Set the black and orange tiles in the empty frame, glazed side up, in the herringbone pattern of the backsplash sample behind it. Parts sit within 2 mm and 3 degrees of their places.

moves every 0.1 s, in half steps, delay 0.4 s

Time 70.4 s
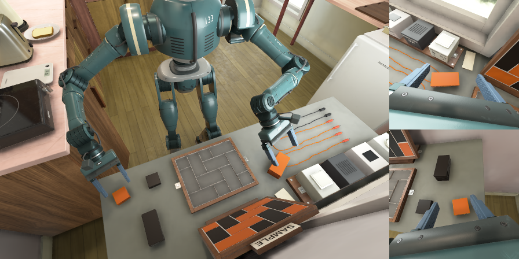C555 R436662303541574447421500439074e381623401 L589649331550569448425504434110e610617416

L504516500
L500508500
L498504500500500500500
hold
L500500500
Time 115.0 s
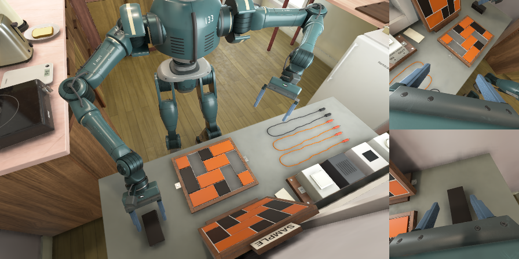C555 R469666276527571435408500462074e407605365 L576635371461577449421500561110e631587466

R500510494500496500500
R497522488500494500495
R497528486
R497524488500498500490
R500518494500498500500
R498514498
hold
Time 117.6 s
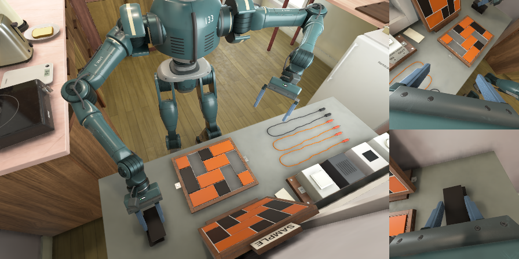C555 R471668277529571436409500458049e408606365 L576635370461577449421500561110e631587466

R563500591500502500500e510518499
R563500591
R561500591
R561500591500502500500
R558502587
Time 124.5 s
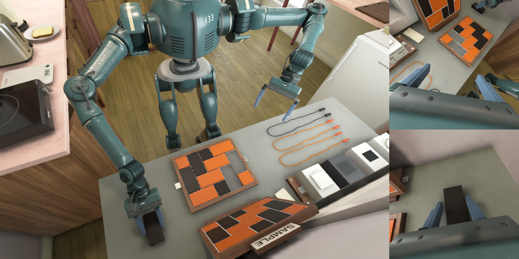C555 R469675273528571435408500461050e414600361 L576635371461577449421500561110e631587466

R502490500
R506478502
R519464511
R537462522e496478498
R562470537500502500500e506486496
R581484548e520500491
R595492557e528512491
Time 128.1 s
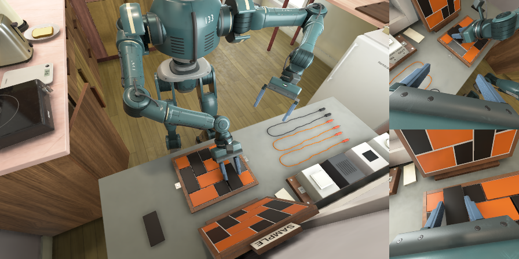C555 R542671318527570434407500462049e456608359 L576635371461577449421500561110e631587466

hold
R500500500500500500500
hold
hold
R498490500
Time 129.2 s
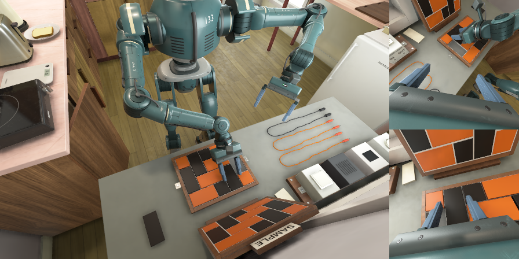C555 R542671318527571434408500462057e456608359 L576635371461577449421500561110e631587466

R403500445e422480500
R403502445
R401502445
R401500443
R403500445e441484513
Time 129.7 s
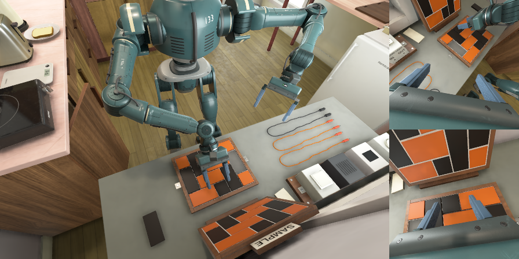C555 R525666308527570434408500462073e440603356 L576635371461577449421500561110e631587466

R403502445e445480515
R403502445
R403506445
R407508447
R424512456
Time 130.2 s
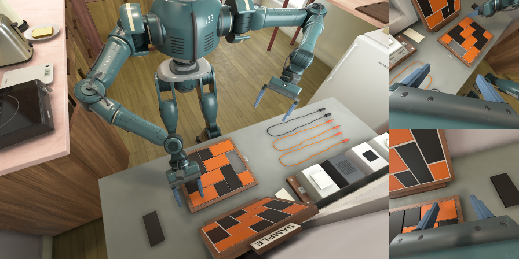C555 R499667293527570434408500462074e421600359 L576635371461576449421500561110e631587466

R438512465e488494505
R461512478
R477508487500500500500
R492508496
hold
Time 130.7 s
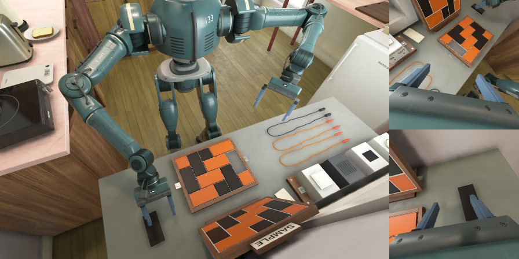C555 R475668279527570434408500462074e411598362 L576635371461577449421500561110e631587466

hold
hold
hold
hold
hold
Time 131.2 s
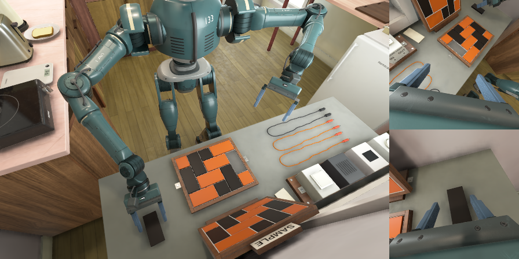C555 R470670276527570434408500462074e411598362 L576635371461577449421500561110e631587466

R500512494500496500500
R497522486500494500495
R495528486
R497524488500496500490
R500518494
R500512498
hold
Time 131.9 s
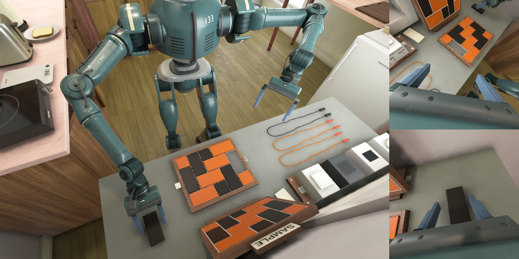C555 R469673274529570435409500459069e412599362 L576635371461577449421500561110e631587466

hold
hold
R500498500500500500482
hold
hold
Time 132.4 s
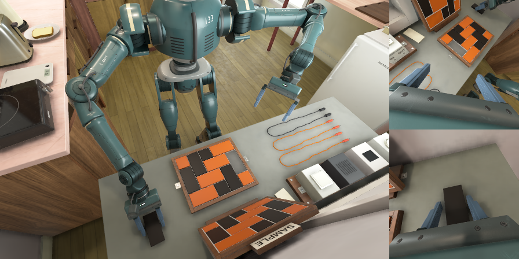C555 R469677273530570436409500458059e415601361 L576635371461577449421500561110e631587466

hold
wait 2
R500488500
R504474502
R517460511
R531456526e486476503
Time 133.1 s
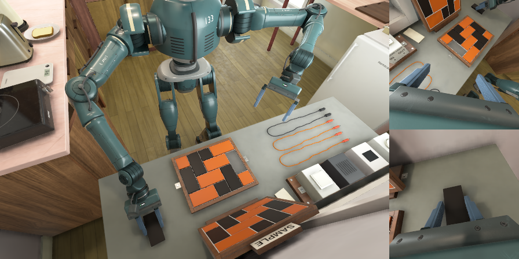C555 R469677273530570436409500458049e415601361 L576635371461577449421500561110e631587466

R554460541500502500500e494482500
R571474552e504494498
R581488560e516506493
R583496564e524512491
R585498564500502500500e530514490
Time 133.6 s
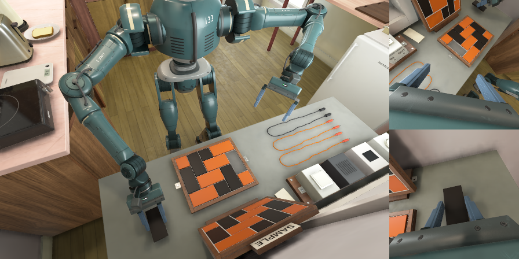C555 R474669277530570435409500458049e412597362 L576635370461577449421500561110e631587466

R585498564e537514488
R585502564e541512488
R585500564
R583500564
R583500564500502500500
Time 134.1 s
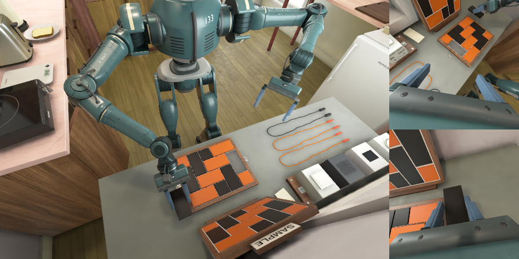C555 R495666293528571435408500460049e416598360 L576635371461577449421500561110e631587466

R585500564e568512491
R583500564e574510492
R583500564e576510496
R583502564
R583500562500502500500
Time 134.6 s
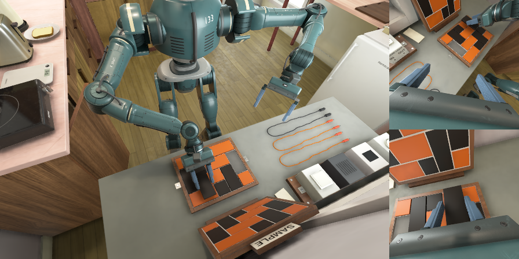C555 R517666310528571435408500461049e430602357 L576635371461577449421500561110e631587466

R579500560
R569502553
R554506541
R535510526
R521512517
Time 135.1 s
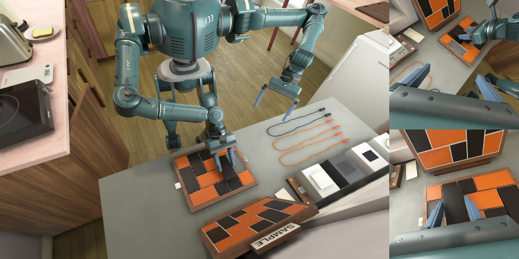C555 R539666327527571435408500462049e450606357 L576635370461577449421500561110e631587466

R510512507
R504510502
R500506500
hold
R500500500500502500500
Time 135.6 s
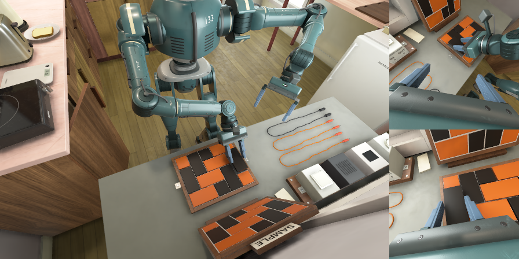C555 R549669336527571435408500462049e463610361 L576635371461577449421500561110e631587466

R500500500
hold
hold
hold
R500506500e502496500
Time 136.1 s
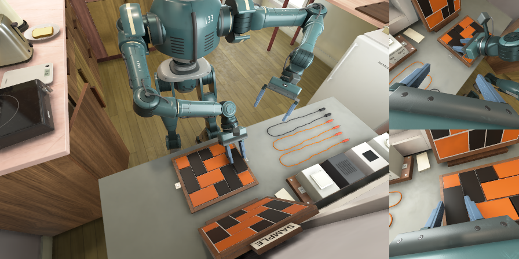C555 R549670336526571434407500462049e463611361 L576635371461577449421500561110e631587466

R500512500498500500500
R502514500
R500514502498500498500
R500510500
R500506500500500500510
R500504500500500502508
hold
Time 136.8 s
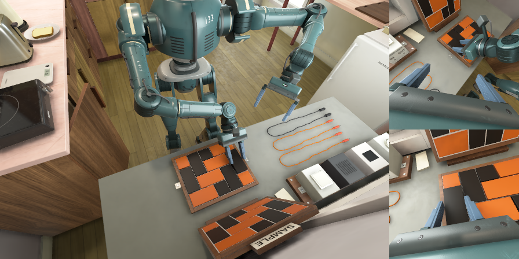C555 R550672336526570434407499462049e464611362 L576635371461577449421500561110e631587466

hold
hold
hold
R500488500
R498476502500500500514
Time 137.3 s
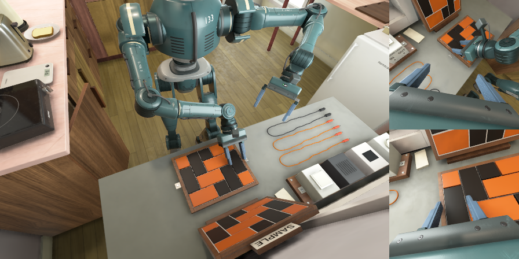C555 R550673336526570434407499462057e464612362 L576635371461577449421500561110e631587466

R490458508
R481444519500500500527
R470434532
R460430540500500500523
R454432544e467462486
R454436544500500500516e469462488
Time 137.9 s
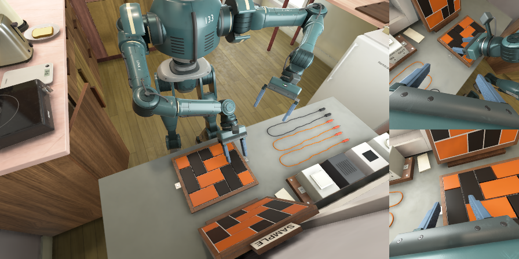C555 R548667337526570434407499462072e463610361 L576635371461577449421500561110e631587466

R464448538
R471460529 L500500500
R483476517
R490488508
R496494504
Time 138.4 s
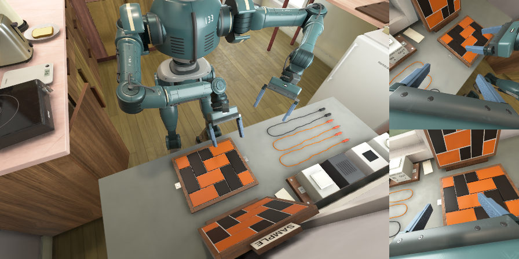C555 R538649348527570433407500462110e454601357 L576635371461577449421500561110e631587466

hold
hold
hold
hold
hold
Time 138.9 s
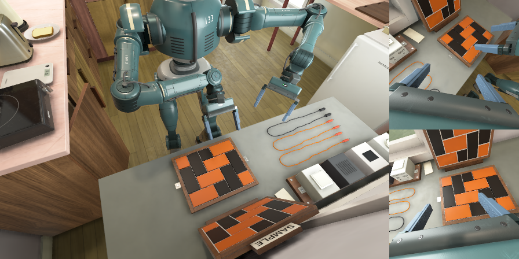C555 R534644351527570434407500462110e452598356 L576635371461577449421500561110e631587466

hold
hold
hold
hold
hold
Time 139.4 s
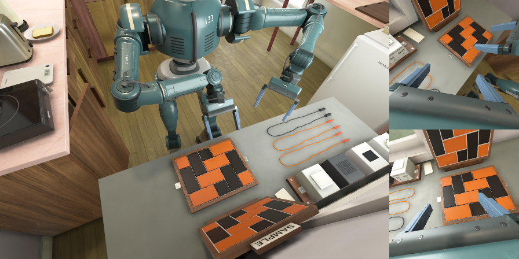C555 R534644351527570434407500462110e452598356 L576635371461577449421500561110e631587466

hold
hold
hold
hold
hold
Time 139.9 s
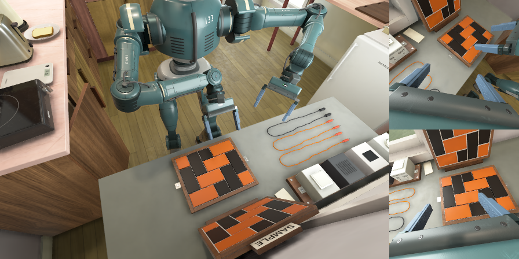C555 R534645351527570434407500462110e452598356 L576635371461577449421500561110e631587466

done
